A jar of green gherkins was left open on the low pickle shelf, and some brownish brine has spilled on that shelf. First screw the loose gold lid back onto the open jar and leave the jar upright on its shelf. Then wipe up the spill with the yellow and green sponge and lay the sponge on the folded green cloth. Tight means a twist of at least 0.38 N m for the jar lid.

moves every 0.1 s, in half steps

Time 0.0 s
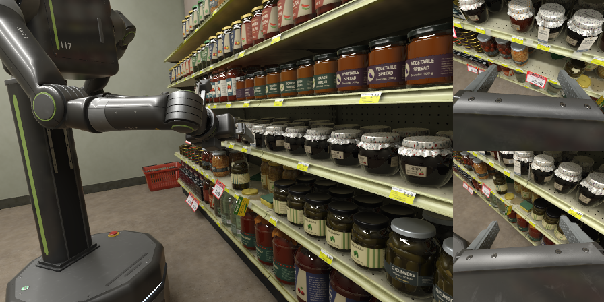C510 R499526429539543581592488462110e408494406 L449525580560552560565511425110e349480571

R498498499 L498498499
R498500499 L498500499
R498506499e501508498 L498508499e502510501
R497516501e500518500 L499516502e502518501
R497524501e500526500 L499522502e502526501
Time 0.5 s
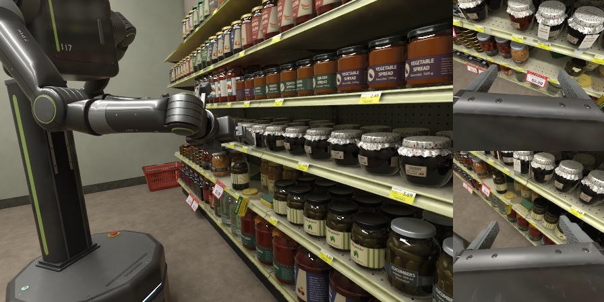C510 R499528429539543581592488462110e408496406 L449527580560553560565511425110e349482571

R500528500e503532499 L498530499e500534500
R500536500e503538499 L498538499e501542498
R498544499e501540498 L498544499e501544498
R498550499e503540499 L498550499e501546496
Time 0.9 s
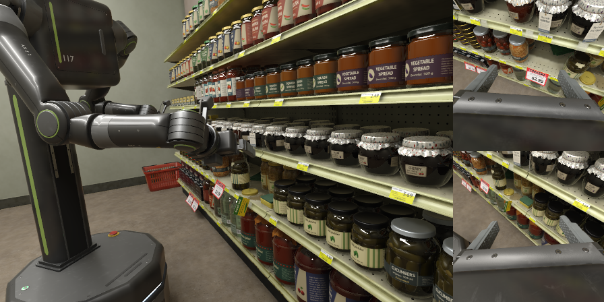C510 R499536429539543581592488462110e408504406 L449535580560553560565511425110e349490571

R498550499e503540499 L498550499e501546496
R497544501e500540500 L497544501e501544498
R497538501e500540500 L497538501e502540501
R497538501e500540500 L497538501e502540501
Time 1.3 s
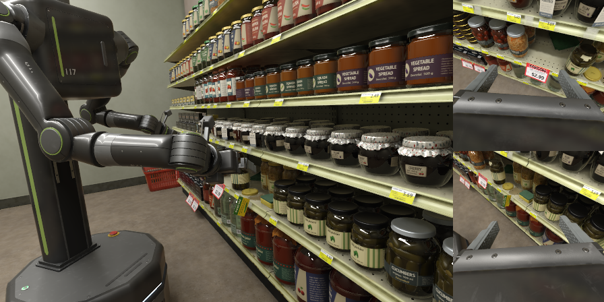C510 R499547429539543581592488462110e408513406 L449546580560553560565511425110e349500570

R498536499e501540498 L500536500e502542501
R500538500e503540499 L500538500e502542501
R500540500e503540499 L498542499e501542498
R497540501e500540500 L497540501e501542498
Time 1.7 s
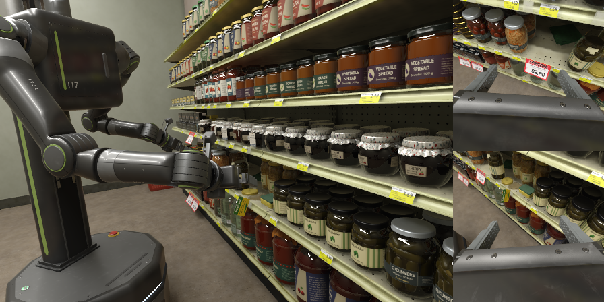C510 R499556429539543581592488462110e409522406 L449555580560553560565511425110e349509570

R498536499e500540500 L497536501e500540500
R498538499e501540498 L498540499e500542500
R498538499e501540498 L500540500e501542498
R498538499e500540500 L500538500e502540501
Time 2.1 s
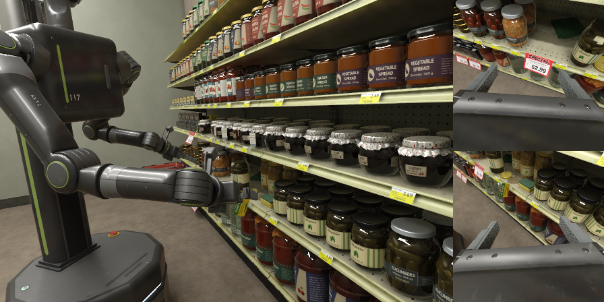C510 R499564429539543581592488462110e408531406 L449564580560553560565511425110e349518570

R499540502e502540501 L498538499e500542500
R499540502e502540501 L498538499e500542500
R500536500e500540500 L497538501e502540501
R498538499e501540498 L499540502e502542501
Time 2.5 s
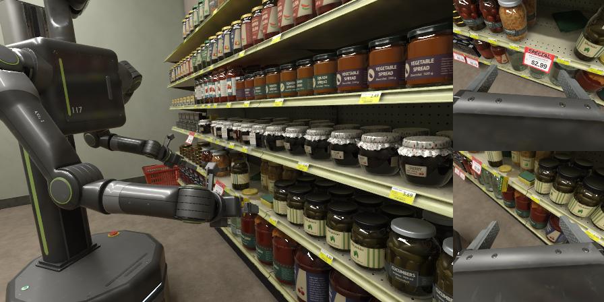C510 R499573430539543581592488462110e408540406 L449572580560553560565511425110e349527570

R498540499e501540498 L500540500e501542498
R498540499e500540500 L500540500e501542498
R498538499e500540500 L498540499e501542498
R500538500e500540500 L498538499e500542500
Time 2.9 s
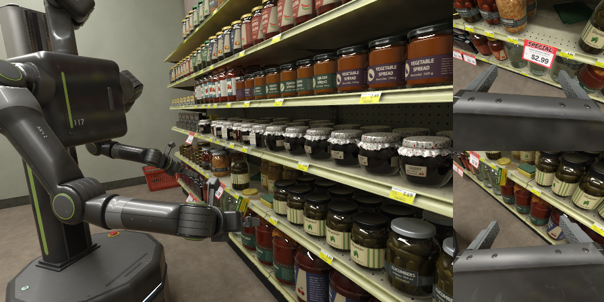C510 R499582429539543581592488462110e408549406 L449582580560553560565511425110e349536570

R499540502e500540500 L498538499e500542500
R499540502e500540500 L499540502e500542500
R498538499e500540500 L499538502e502540501
R498536499e501540498 L500538500e500540500
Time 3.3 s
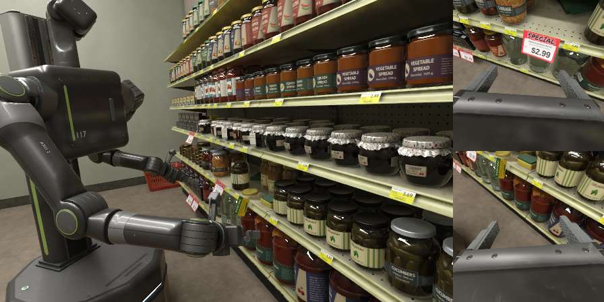C510 R499590430539543581592488462110e408558406 L449589580560552560565511425110e349545570

R498536499e500540500 L498538499e500540500
R500536500e500540500 L498536499e500540500
R500532500e500540500 L498532499e501540503
R500524500e500538500 L500524500e501534506
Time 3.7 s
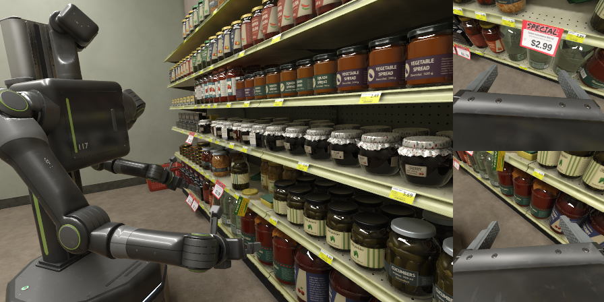C510 R499599429539543581592488462110e408567406 L449599579560553560565511425110e349554570

R497516501e500526500 L500516500e501524503
R497508501e500510500 L500508500
hold
hold
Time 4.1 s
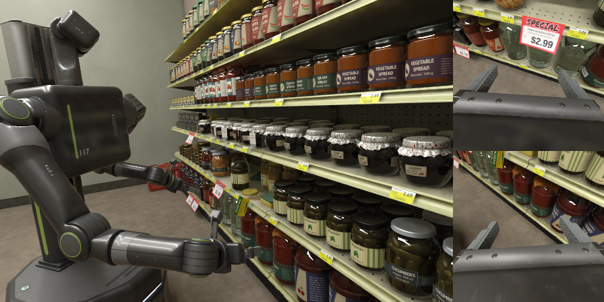C510 R499602429539543581592488462110e408571406 L449601580560553560565511425110e349557571

hold
L505500496501502498460
L514500490501502496460
L524498483502504494460
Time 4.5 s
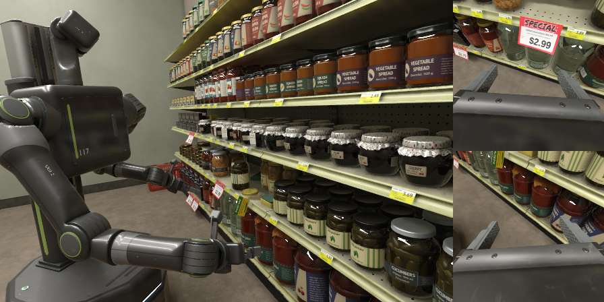C510 R499602430539543581592488462110e408571406 L451601579561551560565510425110e350558570

L537496475504508491500
L553496466505510486470
L563496458504512483500
L573494451505514482500
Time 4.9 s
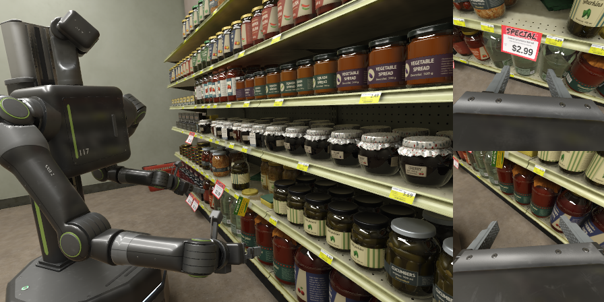C510 R499602429539543581592488462110e408571406 L462600572570543557560507420066e355566563

L581494446506516480500
L585494444508518478500
L583492443508518478500
L583492443508516478500
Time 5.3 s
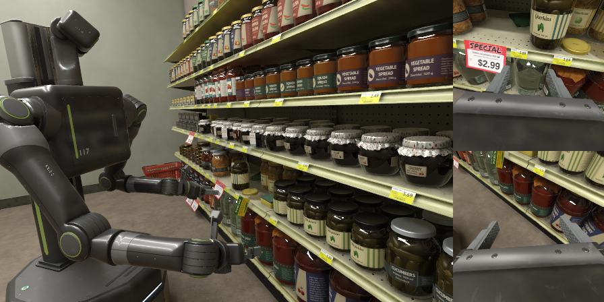C510 R499602429539543581592488462110e408571406 L480599559582529549551503414066e366575555

L581492442506516477500
L575492447506516480500
L566492453504514483500
L553494461505512486500
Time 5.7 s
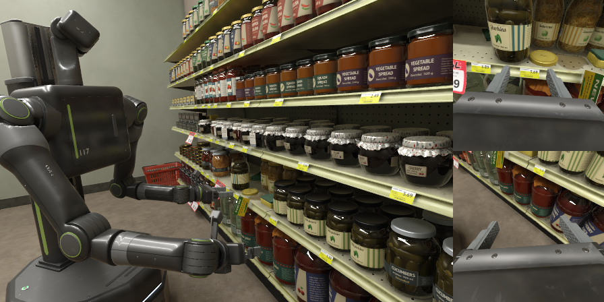C510 R499602429539543581592488462110e408571406 L497597548590514541541500409066e379582549

L542496471504510488500
L528498480503506492500
L515498489502504497500
L506496495
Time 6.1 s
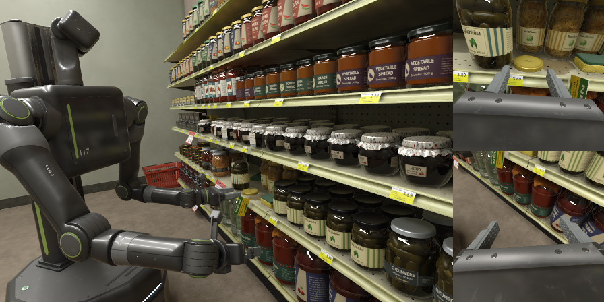C510 R499602429539543581592488462110e408571406 L504597543593507536536500407066e385584548

hold
hold
hold
hold
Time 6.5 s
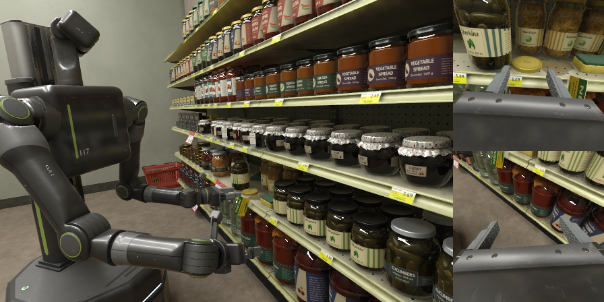C510 R499602430539543581592488462110e408571406 L504597543593507536536500407066e385584548

hold
hold
hold
L507502505
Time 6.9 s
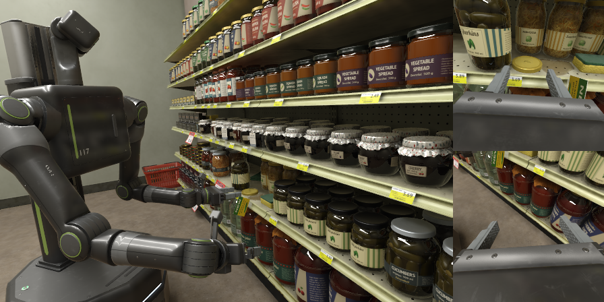C510 R499602429539543581592488462110e408571406 L504597543593507536536500407066e385584548

L515504510
L522506510
L525506510498498499500
L525506510
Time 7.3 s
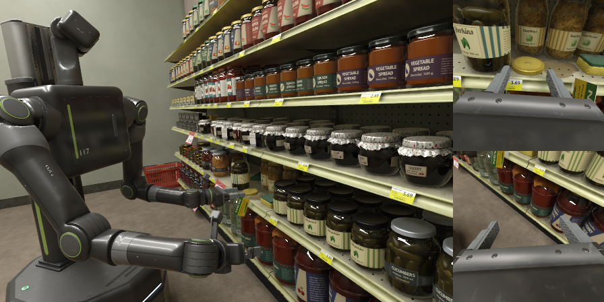C510 R499602429539543581592488462110e408571406 L509598545593507536536500407066e390584551

L522504508500500500500
L517502504
L512500501
L512500494
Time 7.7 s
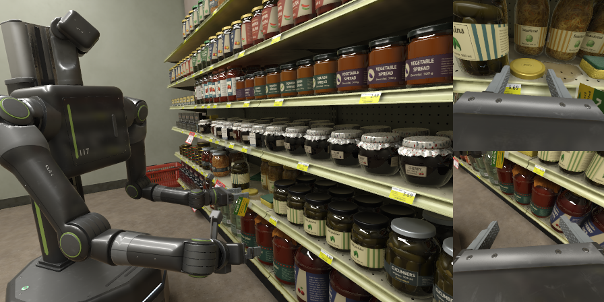C510 R499602429539543581592488462110e408571406 L512599546593507536536500407066e394585552

L515500489
L517500485
L516500484
L515500486
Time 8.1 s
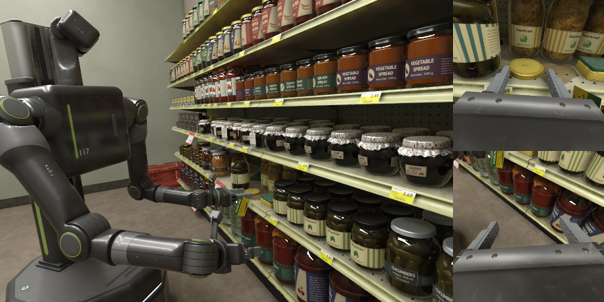C510 R499602430539543581592488462110e408571406 L516599543593507536536500407065e398585550

L514500487
L508500491
L502500497500500500520
L499500502
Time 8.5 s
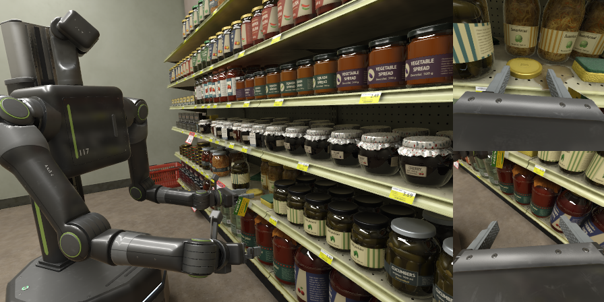C510 R499602430539543581592488462110e408571406 L518599541593507536536500407066e399586548

L495500507
L493500510
L493500507
hold
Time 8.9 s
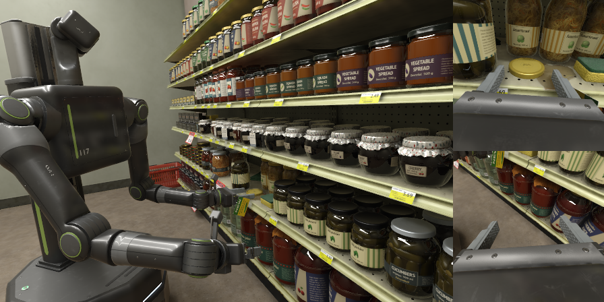C510 R499602429539543581592488462110e408571406 L517599543593507536536500407085e399586550

hold
hold
R500500500 L502500504500500500496
L507500505
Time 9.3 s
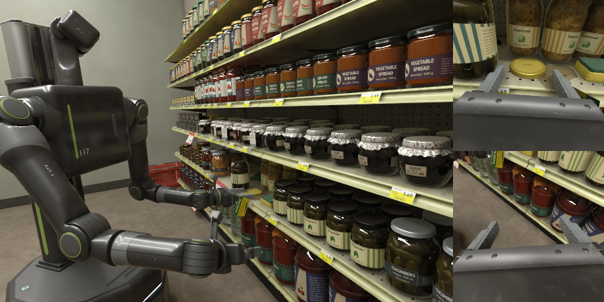C510 R499602429539543581592488462110e408571406 L517599543593507536536500407085e398586550

L514500507
L520500509
L525500510
L523500509
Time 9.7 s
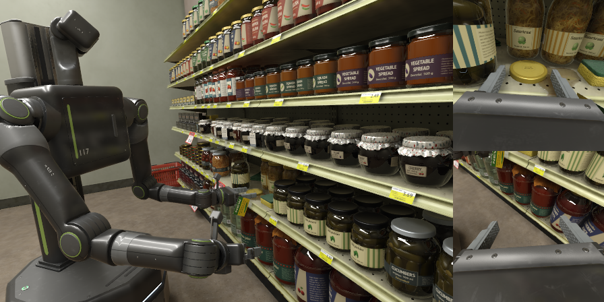C510 R499602429539543581592488462110e408571406 L521599545593507536536500407081e402585552

R499498502 L522500510
L520500509
L519500508
L513500506
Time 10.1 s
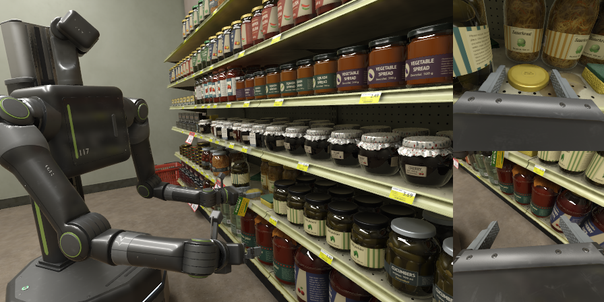C510 R499602429539543581592488462110e408571406 L525599546593507536536500407081e406585554

L507500505500500500460
L503500502500498500460
L502500501500500500460
R498498499
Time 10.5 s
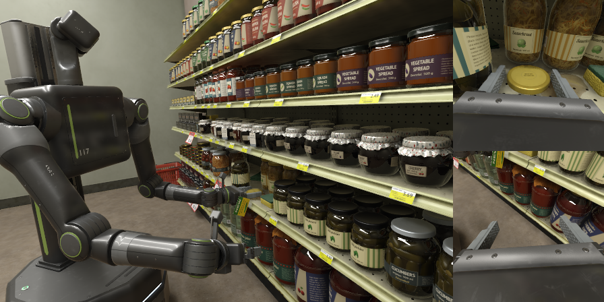C510 R499602430539543581592488462110e408571406 L526599547593506536536500407076e407585554

L500500500500500500460
L500500500500500500490
L500500500499500502490
L498500499499500502490
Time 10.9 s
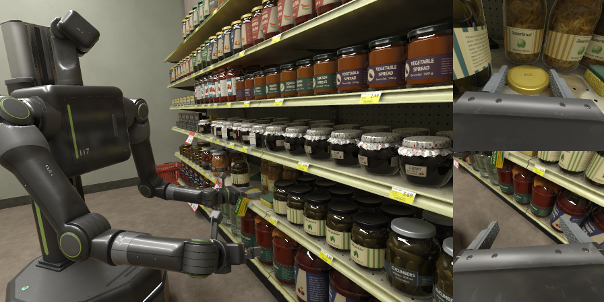C510 R499602429539543581592488462110e408571406 L526599547593507536536500407073e408585554

hold
L498500499500500500500
hold
hold
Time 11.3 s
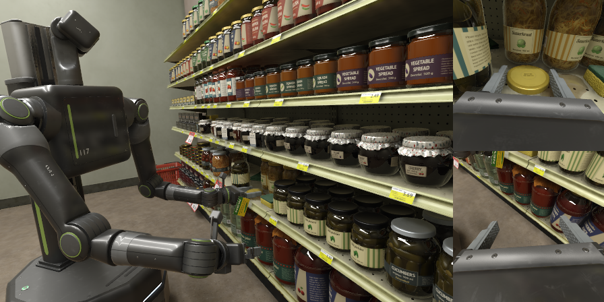C510 R499602429539543581592488462110e408571406 L526599547593506536536500407073e408585554

hold
L497494501
L496484499
L494468498500498500500
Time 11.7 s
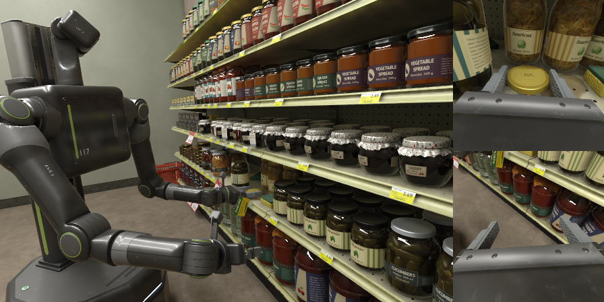C510 R499602429539543581592488462110e408571406 L526599547593507536536500407073e407585554

L492454497500496500500
L489440498501494498500
L487434501501488498500
L486434503500482500500
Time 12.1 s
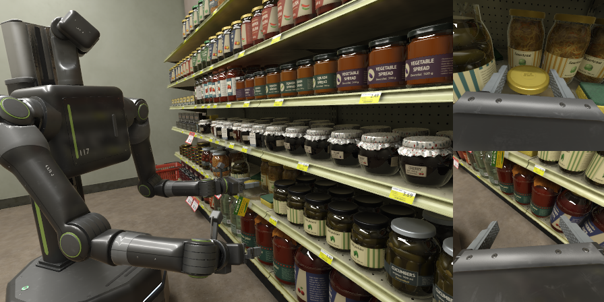C510 R499602429539543581592488462110e408571406 L524586547591507541541500409073e407585554

L487438501500478500500
L486444503501472498500
L485450504501468498500
L485454504500470500500
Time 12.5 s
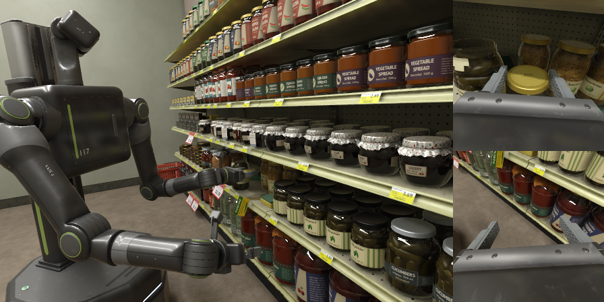C510 R499602429539543581592488462110e408571406 L521574547581507558558500419073e412586547

L484458501498472499500
L489468502501478498500
L492480502500486500500
L496490502
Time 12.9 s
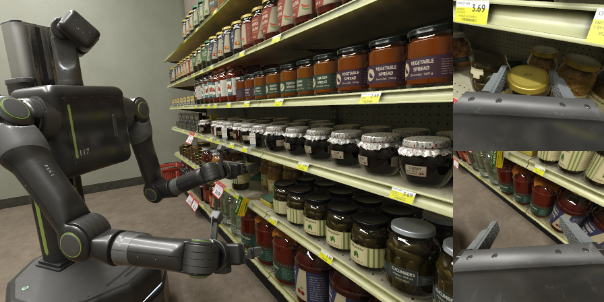C510 R499602429539543581592488462110e408571406 L518568548570507571571500429073e418587541

hold
hold
hold
L496492499504496498500
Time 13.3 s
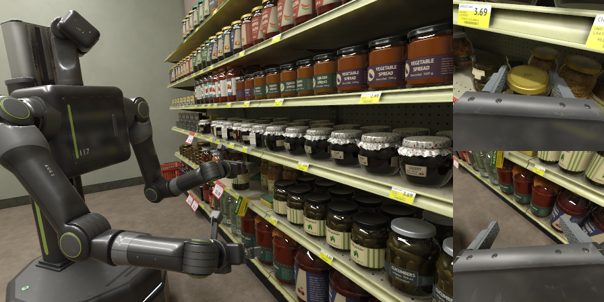C510 R499602429539543581592488462110e408571406 L518567548570507571571500430073e418586541

L493484500505490496500
L489476502507482493500
L485470507510476492500
L479474520510472492500
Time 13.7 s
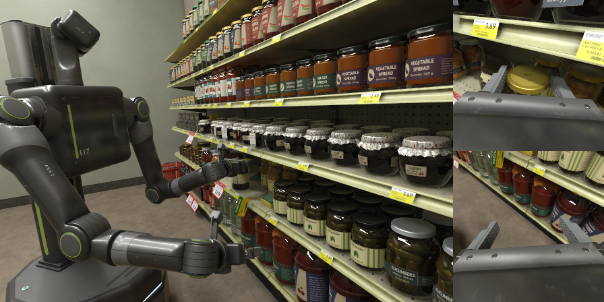C510 R499602429539543581592488462110e408571406 L516563549561500579579500439073e421586537

L473482532509470494500
L470486543508468496500
L470490547506468495500
L475494546505474496500
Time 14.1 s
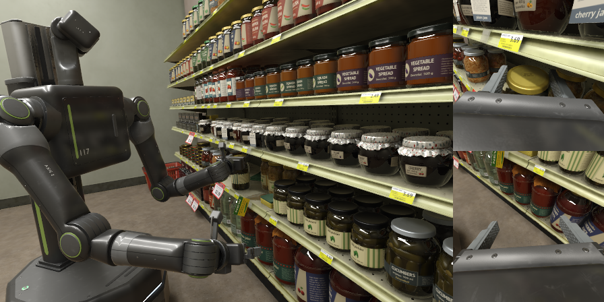C510 R499602429539543581592488462110e408571406 L510560557541493591591500459073e426585540

L485498543504480498500
L497502539501488498500
L506504533
L506504523
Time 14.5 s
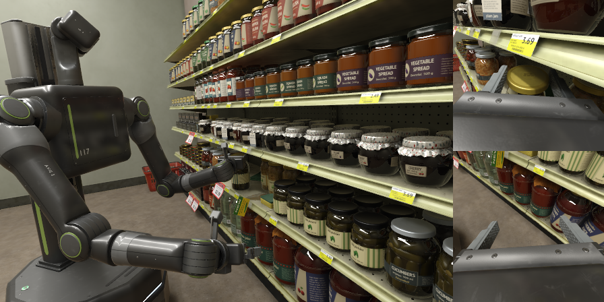C510 R499602429539543581592488462110e408571406 L510561566532491594595500468073e429583547

L503502514
L502504508
L499508504
L501506503
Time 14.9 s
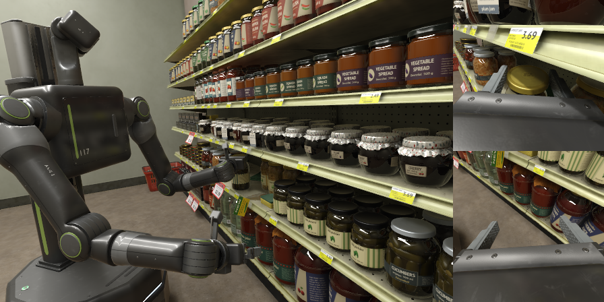C510 R499602429539543581592488462110e408571406 L510562569532491594595500468073e429583550

L499502504
L501498506
L501498506
L501500506499500502500
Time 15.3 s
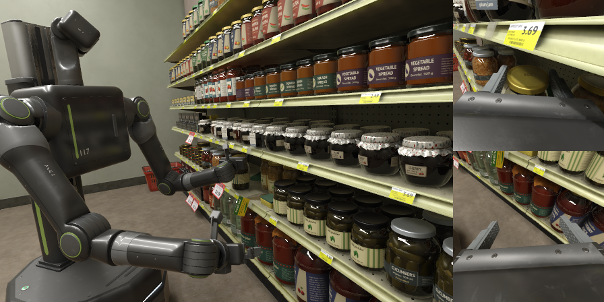C510 R499602429539543581592488462110e408571406 L511563570532491594595500468073e430582551

L500500507496500502500
L501502506491500503500
L501504503485500504500
L500502500482500505500
